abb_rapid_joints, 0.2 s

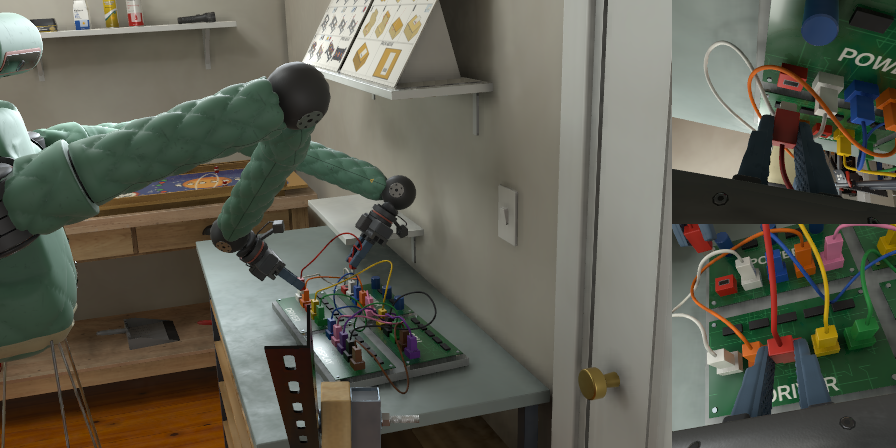R joints 109 4 -130 119 43 -73 -47, 671 112 108, 72 1 -69, 1 -100 1, 19. L joints 92 27 -112 68 -57 101 38, 842 193 112, -63 -1 -77, 1 -100 0, 19. Torso joints 775. Base. Camera 261 -1561 745, 28 92 -28, 95 -31 -5
T_ROB_R: MoveAbsJ [109.1,3.9,-130.4,119.3,42.9,-72.6,-47.3], vmax, fine, tool0;
T_ROB_R: g_MoveTo 18.9;
T_ROB_L: MoveAbsJ [91.5,27.3,-112.0,67.9,-56.5,101.5,37.7], vmax, fine, tool0;
T_ROB_L: g_MoveTo 18.9;
Set_torso [774.5];
Set_base [0.0,0.0,0.0];

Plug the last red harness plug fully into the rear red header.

T_ROB_R: MoveAbsJ [106.3,4.6,-130.6,117.1,40.7,-72.4,-48.6], vmax, fine, tool0;
T_ROB_R: g_MoveTo 0.0;
T_ROB_L: MoveAbsJ [90.4,28.0,-112.3,69.7,-57.4,99.4,38.4], vmax, fine, tool0;
T_ROB_L: g_MoveTo 0.5;
